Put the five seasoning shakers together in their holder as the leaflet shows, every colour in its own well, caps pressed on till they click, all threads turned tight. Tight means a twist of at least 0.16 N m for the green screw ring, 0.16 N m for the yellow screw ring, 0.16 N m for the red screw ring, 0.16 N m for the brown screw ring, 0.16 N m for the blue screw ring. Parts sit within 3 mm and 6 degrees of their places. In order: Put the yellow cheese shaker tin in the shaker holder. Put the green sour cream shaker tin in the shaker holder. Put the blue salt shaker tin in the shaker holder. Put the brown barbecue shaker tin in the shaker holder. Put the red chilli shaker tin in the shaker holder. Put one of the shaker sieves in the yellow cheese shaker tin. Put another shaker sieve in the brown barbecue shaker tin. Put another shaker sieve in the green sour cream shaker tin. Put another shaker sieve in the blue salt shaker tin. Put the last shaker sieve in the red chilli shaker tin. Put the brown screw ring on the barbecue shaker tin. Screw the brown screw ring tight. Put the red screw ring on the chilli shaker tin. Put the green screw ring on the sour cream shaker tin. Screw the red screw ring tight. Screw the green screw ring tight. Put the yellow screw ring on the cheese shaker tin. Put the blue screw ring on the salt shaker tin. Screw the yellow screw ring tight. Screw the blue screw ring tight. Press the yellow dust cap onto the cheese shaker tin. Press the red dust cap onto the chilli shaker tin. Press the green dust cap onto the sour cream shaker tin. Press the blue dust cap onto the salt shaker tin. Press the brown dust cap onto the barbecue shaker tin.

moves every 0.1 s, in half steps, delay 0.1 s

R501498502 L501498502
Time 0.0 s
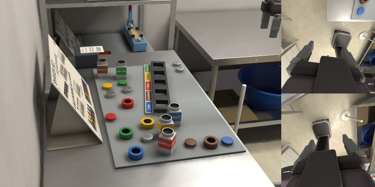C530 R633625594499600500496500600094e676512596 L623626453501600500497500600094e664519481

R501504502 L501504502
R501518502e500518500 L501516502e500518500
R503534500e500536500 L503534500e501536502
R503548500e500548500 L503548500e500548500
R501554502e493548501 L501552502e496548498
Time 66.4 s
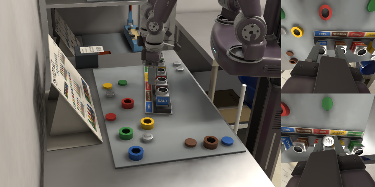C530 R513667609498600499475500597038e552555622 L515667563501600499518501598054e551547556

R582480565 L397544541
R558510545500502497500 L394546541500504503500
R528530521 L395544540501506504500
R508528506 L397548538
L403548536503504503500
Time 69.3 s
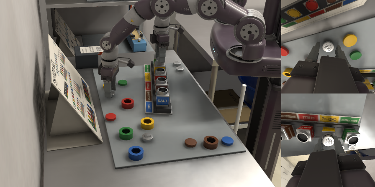C530 R527671620501600498476502597038e557550629 L474693578501600499525500597054e525588566

hold
R502500499
hold
hold
R503498500500500500516 L503498500500500500480
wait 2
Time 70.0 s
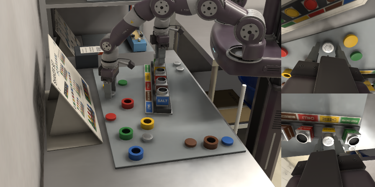C530 R527672620501600498476502597049e556551629 L474694578501600499525500597053e525589566

hold
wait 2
R501482502501498502500 L504472499500500500490
R501464502 L506444498
R503458500503498503500 L512420498
R503466500503498503500 L519412498
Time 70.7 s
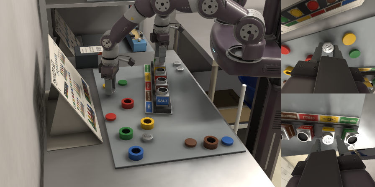C530 R526668620500600499475501597054e559549629 L475689578501600500525500597038e526584566

R503482500 L523408497
R500492500 L522410498
L519426498
L514446499
L509470498502502499500
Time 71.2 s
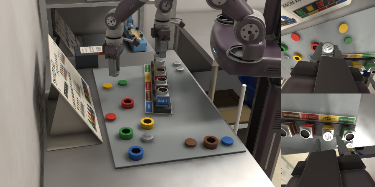C530 R527664620499600500474500597054e561546629 L479667578500600500525500597037e533566564

hold
L502498499500500500500
hold
hold
B499500500
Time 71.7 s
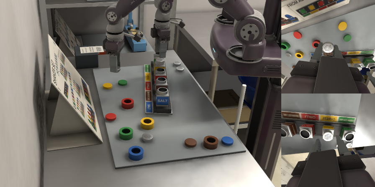C530 R526664620499600500474500597054e561546629 L480663577501600500525500597037e534564564

B491500500
L503498500 B477499500
B462498500
B450497500
B444497499
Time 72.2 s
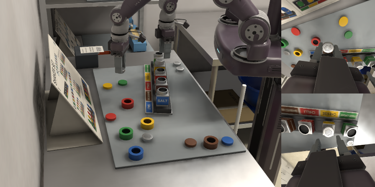C530 R534664620499600500474500597054e570545629 L487664577501600500525500597037e543563563

B445498499
B452498500
B464498500
B480499500
hold
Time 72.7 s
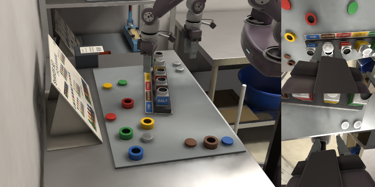C530 R562663620499600500474500597054e595546629 L515663577500600500525500597037e568564563

hold
hold
hold
hold
hold
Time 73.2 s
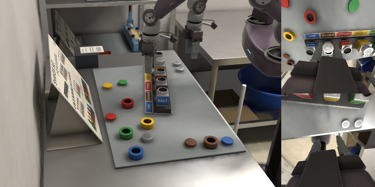C530 R562664620499600500474500597054e597546629 L515664577501600500525500597037e570564563

hold
hold
R493502524500504500500 L514494499
R488510549500508500500 L534492498
R483528571500512500500 L553504498
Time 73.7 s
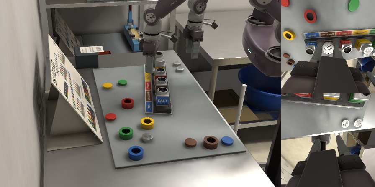C530 R562664621499600500475500597054e597546630 L516663576501600500525500597037e570563563

R479544585500514500500 L561524499499498498500
R476554590501516502500 L546534499
R474556591501516502500 L526532500
R473558590501516502500 L512518498
R476558587501516502500
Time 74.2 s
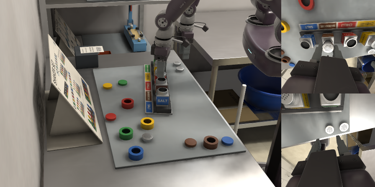C530 R556675642500600499487501599054e587555642 L527669576501600499524500597037e574560564

R485552567501512502500
R490542542501508502500
R495524519
R499508506
hold
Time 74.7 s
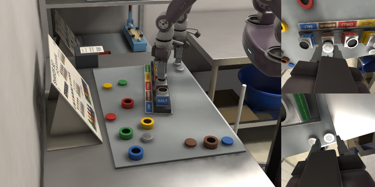C530 R551687657500600499496501600054e580566652 L528669576501600499525500597037e574560564

hold
L502500499
R501504502503500500500 L500502500501500502500
R503508503 L499506498500500503500
R504510502501500502500 L500508497
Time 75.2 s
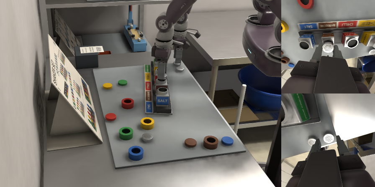C530 R551688657499600500496500600054e580566652 L528670576501600500525500597037e574560563

R503508500 L502506499
R503508500 L503506500
R502508499 L503506500
R502510499 L502508499
R502510499 L502506499
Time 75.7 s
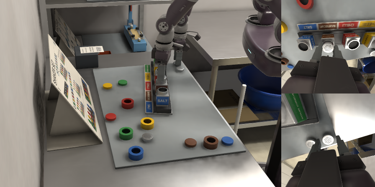C530 R551691658499600501496499600054e579568652 L528672576500600499524501597037e573562564

hold
L502500499
hold
hold
R500498500500500500481 L502500499500500500517
hold
